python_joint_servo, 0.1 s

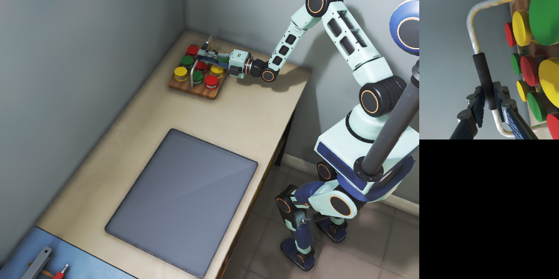R joints 14 68 20 106 -36 -71 79, 697 176 902, 85 52 -4, -3 -2 -100, 18. Torso joints 359. Base. Camera -281 912 2072, 45 -35 -82, -62 -79 0
arm.servo_j([0.239, 1.191, 0.352, 1.847, -0.637, -1.235, 1.380])
arm.gripper.move(0.018)
torso.move(0.359)
base.move(0.000, 0.000, 0.000)

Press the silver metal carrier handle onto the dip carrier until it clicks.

arm.servo_j([0.236, 1.213, 0.349, 1.831, -0.641, -1.238, 1.376])
arm.gripper.move(0.010)
